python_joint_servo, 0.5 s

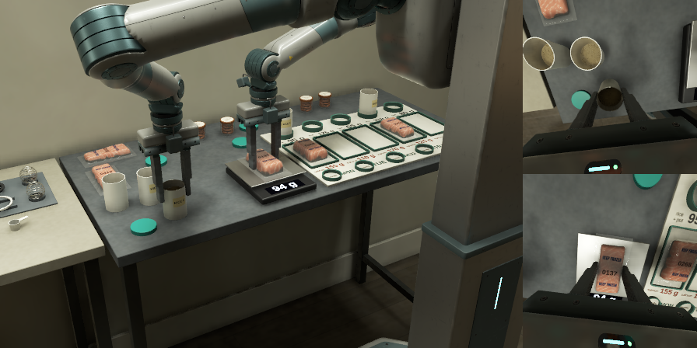R joints 70 -15 -109 81 -108 74 -79, 415 228 48, 0 0 -100, 2 -100 0, 55. L joints 27 84 -66 119 64 -60 41, 356 501 60, 0 0 -100, 0 -100 0, 54. Torso joints 894. Base. Camera -828 911 761, 78 -42 -47, -48 -88 -1
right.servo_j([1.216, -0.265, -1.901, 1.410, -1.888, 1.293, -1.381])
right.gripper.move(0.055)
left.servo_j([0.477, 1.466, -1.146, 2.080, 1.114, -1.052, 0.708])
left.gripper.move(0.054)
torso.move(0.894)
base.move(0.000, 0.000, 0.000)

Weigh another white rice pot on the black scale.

right.servo_j([1.219, -0.264, -1.899, 1.414, -1.885, 1.296, -1.379])
right.gripper.move(0.030)
left.servo_j([0.494, 1.483, -1.129, 2.115, 1.136, -1.084, 0.716])
left.gripper.move(0.046)
